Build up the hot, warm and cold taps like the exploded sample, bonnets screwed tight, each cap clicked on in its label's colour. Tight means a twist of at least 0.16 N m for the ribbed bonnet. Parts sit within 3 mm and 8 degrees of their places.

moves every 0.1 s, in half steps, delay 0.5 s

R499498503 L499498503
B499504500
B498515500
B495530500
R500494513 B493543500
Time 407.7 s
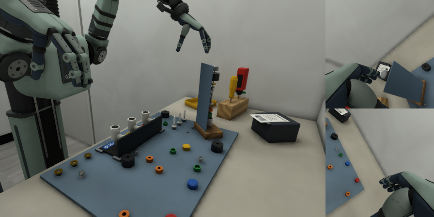C520 R460518328500600500596500472081t513490603i518589604m503590605r489590602e422454392 L526510424500600500404500527081t513510603i518411604m503411605r489410602e448454478

B492551501
B491556501
L496500497 B490557500
B491554500
B493546500
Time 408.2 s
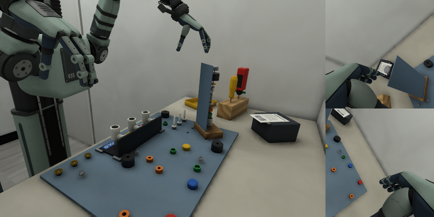C520 R461519335500600501596500472081t513490603i518589604m503590605r489590602e423454399 L527510431500600501404499527081t513510603i518411604m503411605r489410602e449454484

B495535500
B497521501
hold
hold
hold
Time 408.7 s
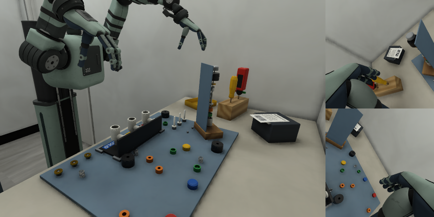C520 R465518368500600500596500473081t513490603i518589604m503590605r489590602e427454428 L531510464500600500404500527081t513510603i518411604m503411605r489410602e452454514

hold
hold
hold
hold
hold
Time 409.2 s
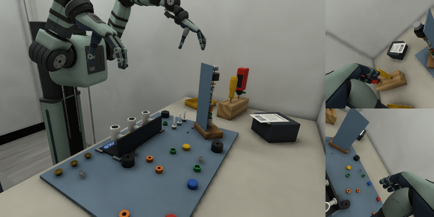C520 R466518374500600500596500473081t513490603i518589604m503590605r489590602e428454438 L532510470500600500404499527081t513510603i518411604m503411605r489410602e453454524

hold
Rm500498500
Ri498500500m500483498r500489501
Ri496500500m500460486r500467495
Ri496500500m501453466r501449473
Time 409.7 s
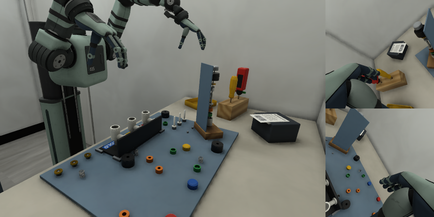C520 R466518375500600500596500473081t513490603i518589604m503590605r489590602e428454439 L532510471500600500404500527081t513510603i518411604m503411605r489410602e453454524

Ri497500500m502467462r502457459
Rm502487472r502479460
Rm501497488
Rr500501492
Rt500501500r500500498
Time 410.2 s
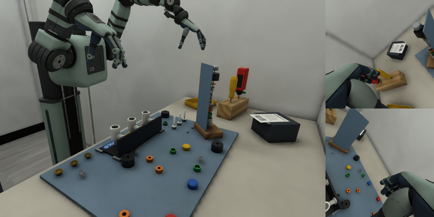C520 R466518375500600500596500473072t513490603i515589604m503559598r489566601e428454439 L532510471500600500404500527081t513510603i518411604m503411605r489410602e453454524

R511498499t500504501i500497501 L502498513
R531500494t500507501i500493501 L505498524
R550516489t500509501i500490501 L509498538
R568540485500502500500t500510500i500490500 L511500548
R576556482500504500500t500511500i500490500 L512500545
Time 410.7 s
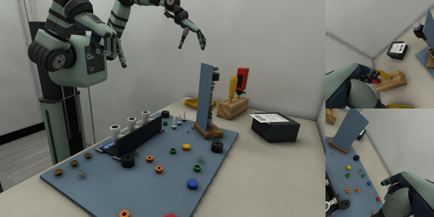C520 R466518375500600500596500473060t513490603i513589604m505536563r492534556e428454439 L532510471500600500404500527081t513510603i518411604m503411605r489410602e453454524

R574566483499504498500t500511500i500490500 L509500538
R569570483499504498500t500511500i500489500 L504498522
R567572484497504499500t500506500i500494500m500500499
R567574484497506499500t500498500i499500500
R567574484t500499500i500499500e548558475
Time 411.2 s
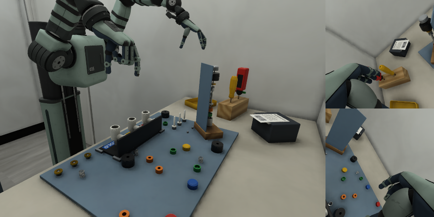C520 R481526371499600500596501471040t513503604i513575605m505536563r492534556e436459434 L534510480499600500404499527081t513510603i518411604m503411605r489410602e454453531

R567574484500504500500t500503500i500497500e545562470
R566576484500504500500
R566574484499506498500t500507499i500493499
R565572483t501520496i502480495m500500498r500500498
R565574483499504498500t500501500i500501500m500500501r500501500
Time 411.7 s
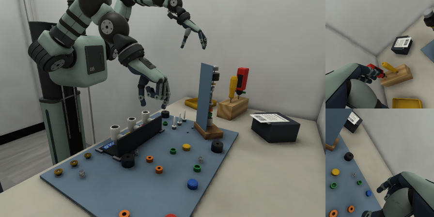C520 R498544367500600500595500468029t513510605i513567605m505536562r492534556e446469428 L535510483500600500404500527081t513510603i518411604m503411605r489410602e454453532

R561574484m500500501r500500501
R546564489497502499500r500500501
R524550495497502499500
R509530500 L495498504
Rt500499500
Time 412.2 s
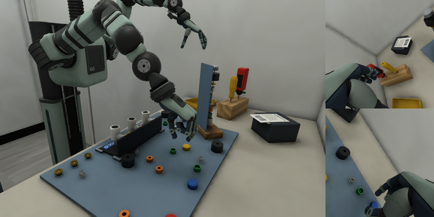C520 R519568362500600501593501464007t513524603i514552603m505536561r492534555e457490417 L535510483500600500404500527081t513510603i518411604m503411605r489410602e454453532

hold
hold
hold
hold
hold
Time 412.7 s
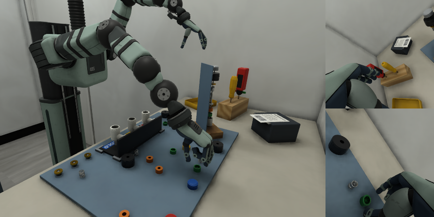C520 R526580360500600500593500463021t513516604i513563605m505536562r492534556e460500413 L535510483500600500404499527081t513510603i518411604m503411605r489410602e454453533

R497496504 L497498504
hold
L497498504
hold
hold
R501510506t500502500i500498500
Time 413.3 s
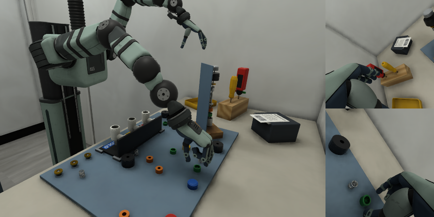C520 R526580360500600500593500463022t513515604i513563605m505536562r492534556e460500413 L535510483499600500404499527081t513510603i518411604m503411605r489410602e454453533

R503522507t500506500i500495500
R503524505t500509500i500492500
R499518503i500492500
R497510504t500504499i500496499m500500499r500500499
R497502504t500499500i499500500m499500500r500500499
Ri500501500
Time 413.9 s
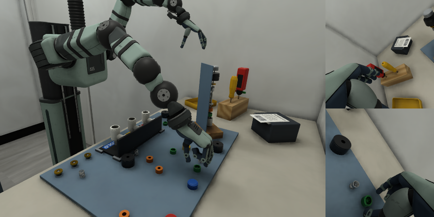C520 R526581361500600500593500463020t513516604i513562605m505536562r492534556e460501413 L535510483500600500404499527081t513510603i518411604m503411605r489410602e453453533

Rt500503500i501497500
Rt500506499i501493499m500500497r500500498
Rt500501500i500501500m501500500r500500501
Rt500501500i500499500r500500501
R496494502t500506499i500495499m500500499r500500499
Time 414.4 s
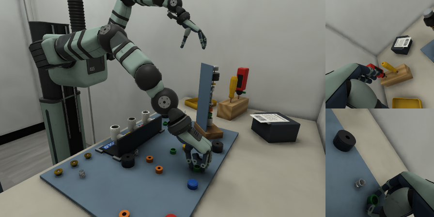C520 R526585361500600500593500463010t513523604i513556605m505536562r492534555e460503413 L535510483500600500404499527081t513510603i518411604m503411605r489410602e453453533

R495480504m500500497
R492462511t501507498i501493498r500500497
R478454533m500500497
R460454556500498500500r500500498e503450563
R450458572500496500500t500506499m500500497r500500498
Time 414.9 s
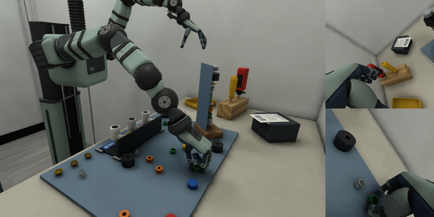C520 R526585361500600500593500463009t513524604i513555605m506536562r492534555e460503413 L535510483500600500404499527081t513510603i518411604m503411605r489410602e453453533

R448462578500496500500
R446466577501496502500m500500498r500501498e479440563
R446468577503496501500e464430546
R446468577503496501500e454426537
R446470577501496502500e447430532
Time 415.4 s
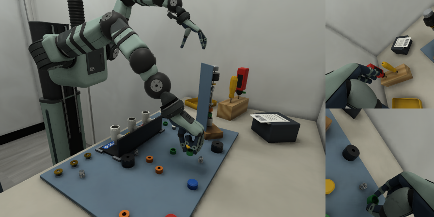C520 R521575369500600500593500464007t513525604i513553605m505536557r492534551e460494421 L535510483499600500404499527081t513510603i518411604m503411605r489410602e453453533

R446472578500496500500t500507498m500501499r500501499e440432528
R446472578500496500500e438436523
R446474578501496502500e434442520
R447480576501496502500e435450513
R452488567e443460505
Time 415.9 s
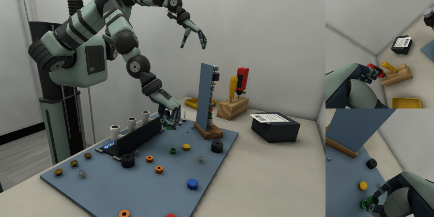C520 R506566390500600500594500467007t513525604i513553605m506536555r492535549e452476438 L535510483499600500404499527081t513510603i518411604m503411605r489410602e453453533

R463494553500498500500e457472498
R475500536e475486494 L498500501
R487504519e490494494
R495504509
hold
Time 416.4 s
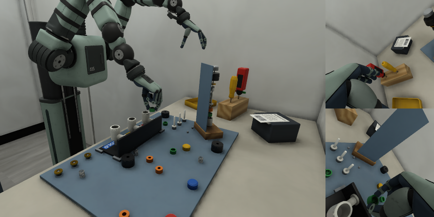C520 R492560411500600500596500471007t512525604i513553605m506537554r492536548e434458445 L535510483499600500404499527081t513510603i518411604m503411605r489410602e454453533

hold
R496498500
R496500500
R494508501
R493518503e511504481
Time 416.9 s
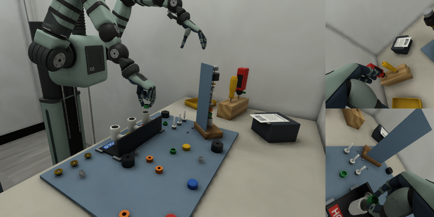C520 R487560418500600500596500471007t512525604i513553605m506537554r492536548e428454445 L535510483499600500404499527081t513510603i518411604m503411605r489410602e454453533

R495518503e512504474
R496516500e511506477
R497512499t502507499
R498508501
hold
hold
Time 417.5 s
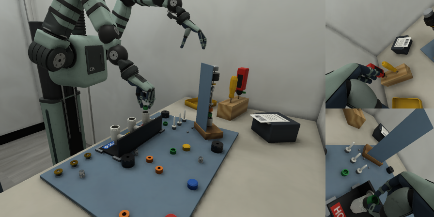C520 R486562418500600500596500471007t512525604i513553605m506537554r492536548e428455443 L535510484500600500404500527081t513510603i518411604m503411605r489410602e454453533

hold
R499498503
R499494503
hold
R500500500
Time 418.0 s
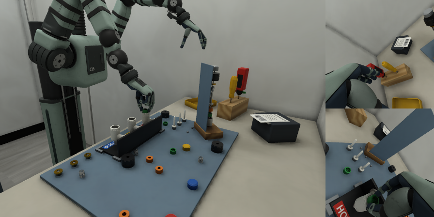C520 R486565418500600500596500471007t513526605i513554605m506537554r492536548e430455440 L535510483500600500404499527081t513510603i518411604m503411605r489410602e454453533

R500502500
R498504501
hold
hold
hold
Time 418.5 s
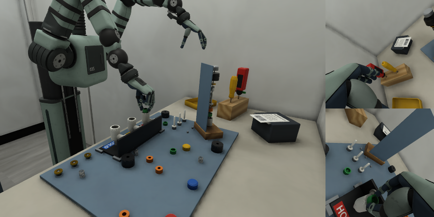C520 R486564418500600500596500471007t514526605i513554605m506537554r492536548e430455440 L535510483499600500404499527081t513510603i518411604m503411605r489410602e454453533

R498496501
R498494501t500507498
hold
R497498499
R497502499
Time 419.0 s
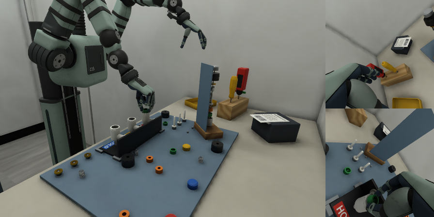C520 R486565418500600500596500471007t514526605i513554605m506537554r492536548e430455440 L535510483500600500404499527081t513510603i518411604m503411605r489410602e454453533

R499504498
hold
R498500501
hold
hold
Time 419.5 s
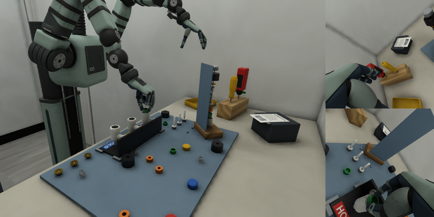C520 R486564418500600500596500471007t513526605i513554605m506537554r492536548e430455440 L535510483499600500404499527081t513510603i518411604m503411605r489410602e454453533

R498500501t500505498i500495499
Rt500502500i500498500
Rt500499500i500501500
R498500501
Rt500499500i500501500
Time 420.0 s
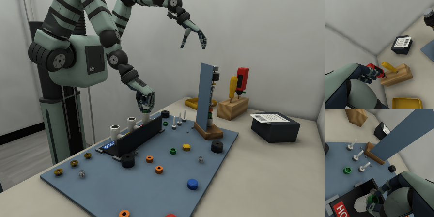C520 R486565418500600500596500471007t513526605i513554605m506537554r492536548e430456440 L535510483499600500404499527081t513510603i518411604m503411605r489410602e454453533

Rt500499500i500501500
Rt500497500i500503500
R499496498t500491500i500508500m500499502r500499502
R500482496t500491500i500509500m500500505r500499504
R501466488t500494500i500506500m500499506r500499505
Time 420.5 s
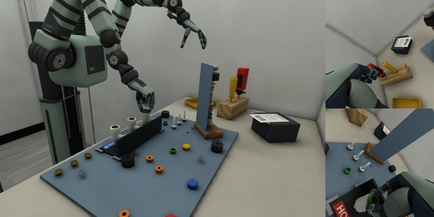C520 R486565418500600500596500471010t513524605i513555605m506537554r492536548e431456440 L535510483499600500404499527081t513510603i518411604m503411605r489410602e454453533

R505468460i500501500m500500505r500499504
R513478430500502500500m500500503r500499503
R518496412m500500502
R520508406500504500500
R520516406r500500501
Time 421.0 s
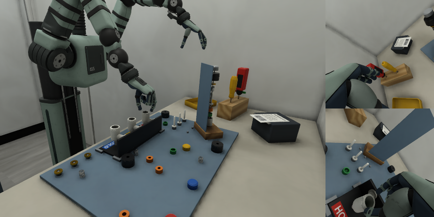C520 R487562417500600500596500471022t513515605i513564605m506537558r492535552e428454439 L535510483499600500404499527081t513510603i518411604m503411605r489410602e454453533

R519518409500504500500
R517522410500506500500
R517524410
R518528412499504498500
R520534415499504498500
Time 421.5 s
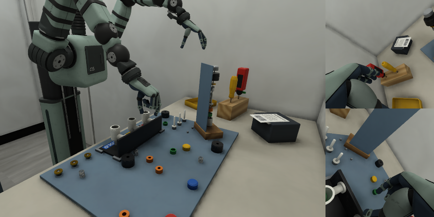C520 R491561396500600500595500469023t513515605i513563605m506536562r492534555e429456426 L535510483499600500404499527081t513510603i518411604m503411605r489410602e454453533

R518542421499504498500
R516548435500504500500
R509546458
R502538481
R501520497
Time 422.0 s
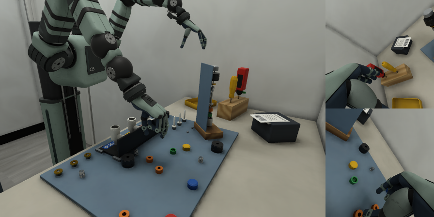C520 R497568371500600500594500465022t513515605i513563605m506536562r492534556e434466408 L535510483500600500404500527081t513510603i518411604m503411605r489410602e454453533

hold
hold
hold
R498508501t500503500i500499500
R497516499t500506500i500495500
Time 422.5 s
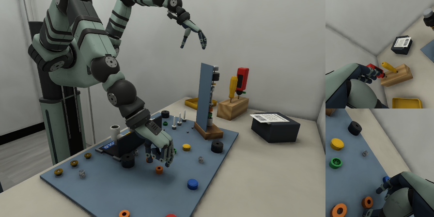C520 R500580358499600501593501463022t513515605i513563605m506536562r492534556e440479397 L535510483500600500404499527081t513510603i518411604m503411605r489410602e453453533

R497518499t500509500i500492500
R498514501499500498500t500506499i500490500
R499506503t500505500i500496500
Rt500504500i500496500
hold
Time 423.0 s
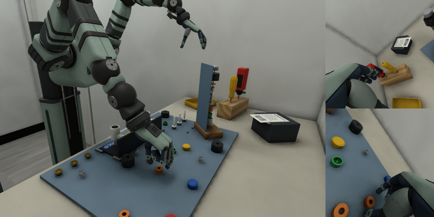C520 R500582358500600500593501463021t513516605i513563605m506536562r492534556e440480396 L535510483500600500404499527081t513510603i518411604m503411605r489410602e453453533

Rt500502499i500496499
Rt500505498i501493498m500500498r500500498
Rm500500497
Rt500508498i501493498r500500497
R499494503m500500497
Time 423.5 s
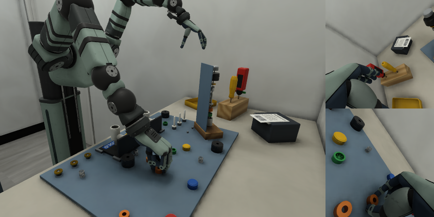C520 R500585358500600500593500463009t513524605i513554606m506536562r492534556e441483395 L535510483500600500404499527081t513510603i518411604m503411605r489410602e453453533

R499478503r500500498
R497458508m500500497r500500498
R490440531
R484432559500498500500t501507498m500500498r500500498
R480440580500496500500
